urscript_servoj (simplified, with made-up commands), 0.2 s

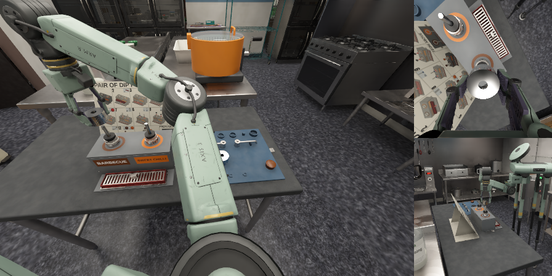R joints -25 110 -72 66 -78 114 -161, 505 501 1060, 0 0 -100, -98 20 0, 56. Torso joints 601. Base. Camera 234 25 1335, 69 22 -69, 30 -95 0
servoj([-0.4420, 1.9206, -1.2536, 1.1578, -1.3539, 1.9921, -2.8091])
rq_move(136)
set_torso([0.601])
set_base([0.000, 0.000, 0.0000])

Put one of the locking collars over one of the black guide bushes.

servoj([-0.4324, 1.9016, -1.2593, 1.1844, -1.3608, 1.9723, -2.8121])
rq_move(153)
